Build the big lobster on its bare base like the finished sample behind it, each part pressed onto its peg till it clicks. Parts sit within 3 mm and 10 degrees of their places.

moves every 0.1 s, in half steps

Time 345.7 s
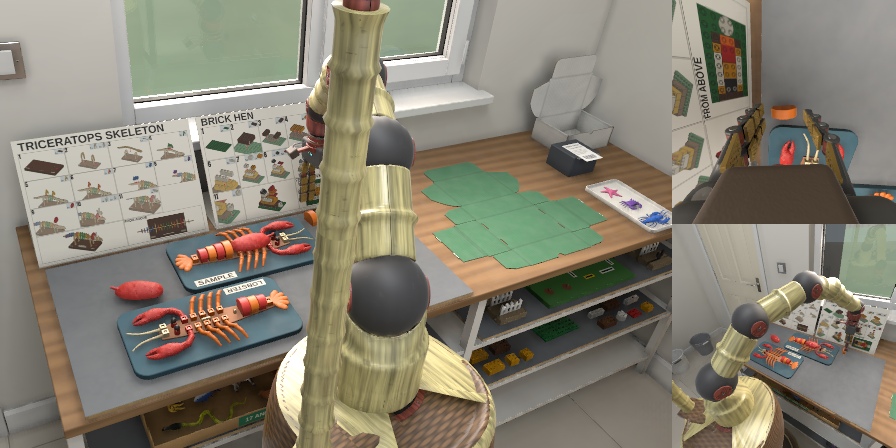C535 R504732615500600500558500419064e518607526

hold
hold
hold
R499514496
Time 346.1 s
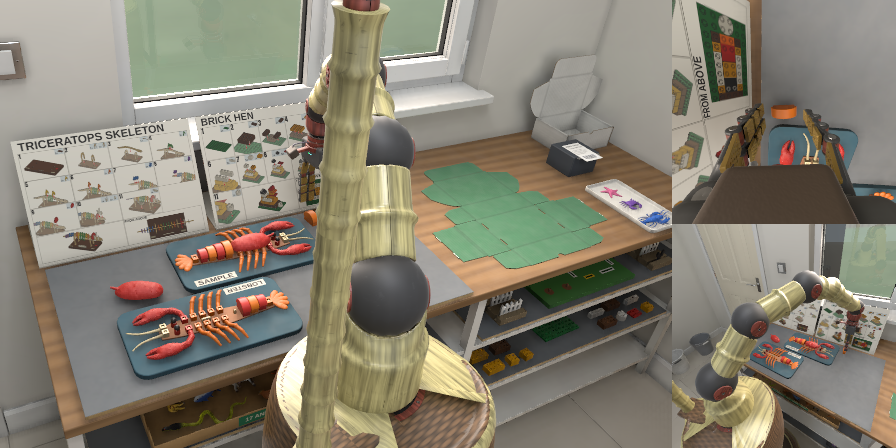C535 R504732615500600500558500419064e518607526

R499530496
R500540497
R502534499
R502524496
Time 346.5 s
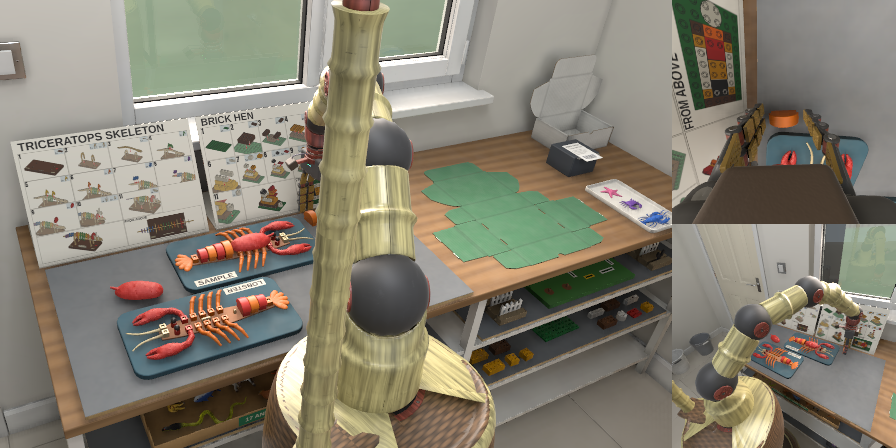C535 R504741615500600500558500419064e517612528

R500510497
hold
hold
R500496497500500500460
R500496497500500500460
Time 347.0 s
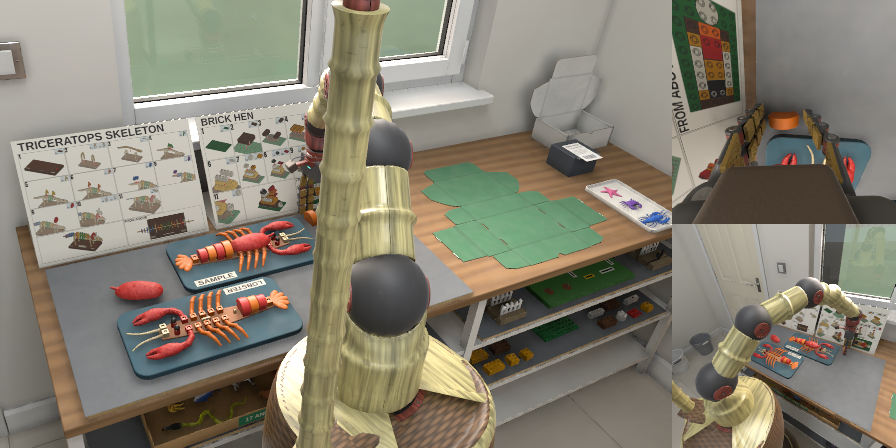C535 R504742615500600500558500419064e517613529

R500496497500500500460
hold
R500496497500500500460
R500496497500500500460
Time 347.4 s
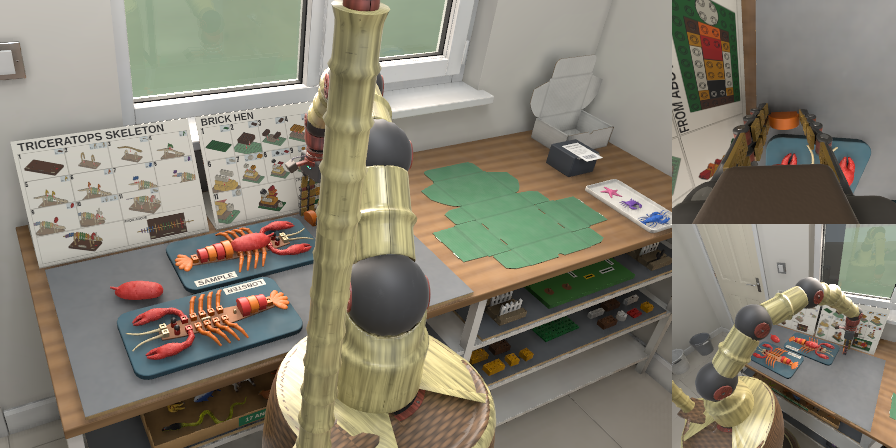C535 R504742615500600500558500419050e517613529

R500496497500500500490
R500496497500500500490
R500496497501500502490
hold
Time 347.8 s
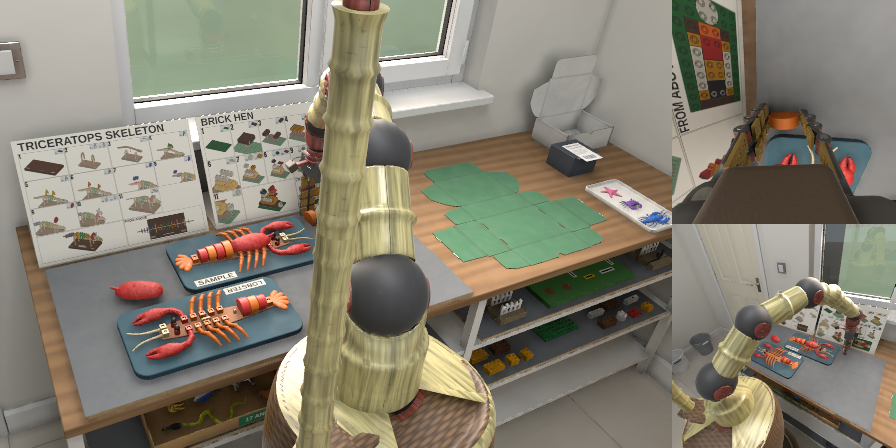C535 R504742615500600500558500419049e517613529

hold
hold
hold
R500478497
R499456496
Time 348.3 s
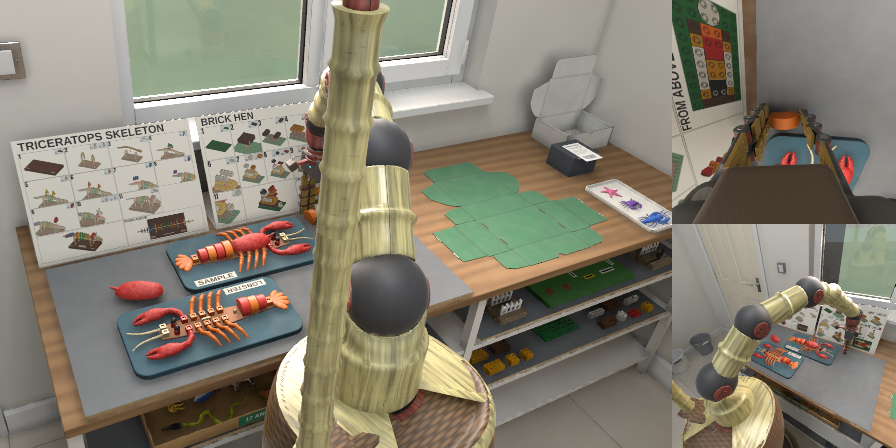C535 R504739615499600500558500419049e517612528

R496430490
R493418477499502498500
R482426449499506498500
R470448420500508500500
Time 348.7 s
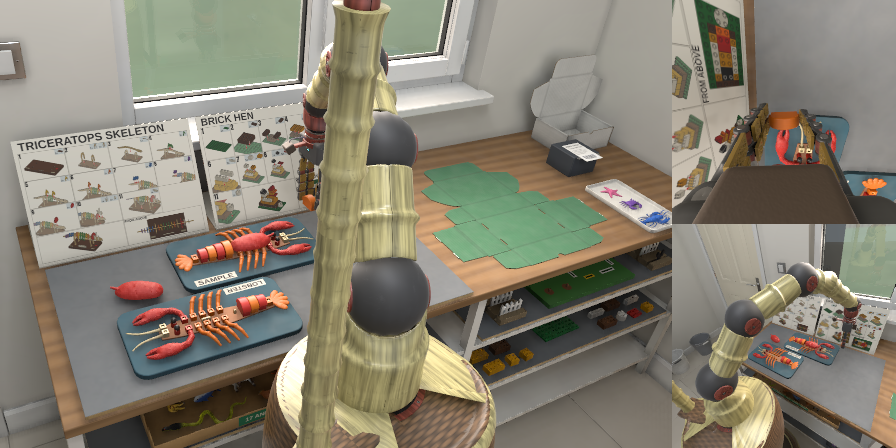C535 R501725608500600500556500417049e517599522

R461472394500510500500
R458486381497510500500
R457496376497510500500
R455498378498508501500
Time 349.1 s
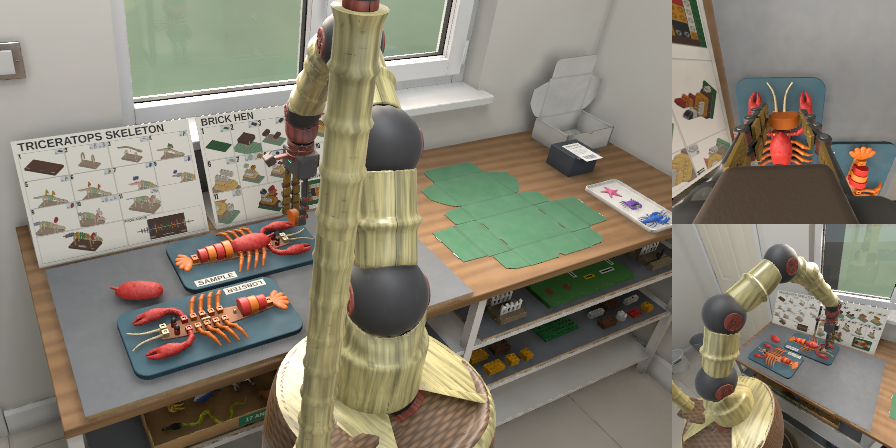C535 R492723583500600501550501413049e513585507

R454498376498508501500
R455498375497506500500
R455496375497506500500
R454496376
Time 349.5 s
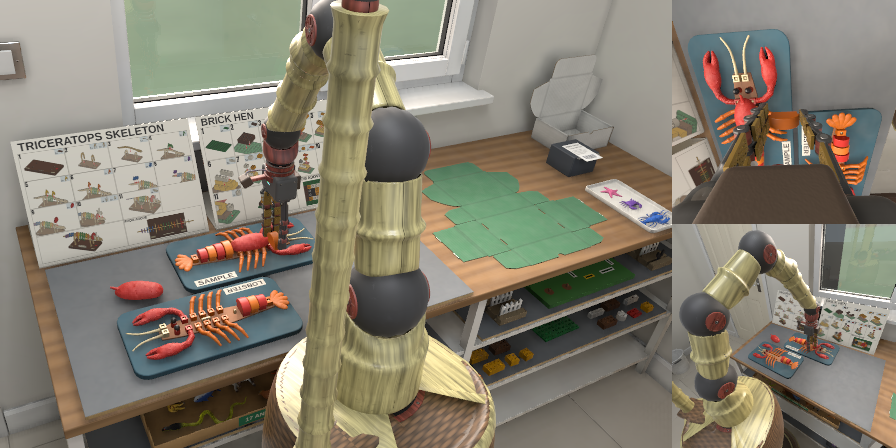C535 R481722556500600501546501411049e508576492

R454498376498502501500
R455498378
R457498376
R456496379497498500500
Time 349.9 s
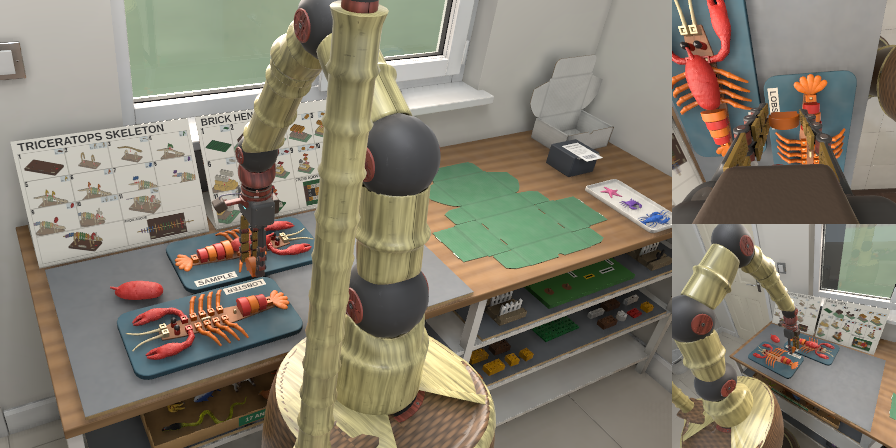C535 R471723530501600501545501411049e504569478

R460498389497496500500
R466498408497496503500
R477500440497496503500
R491504471
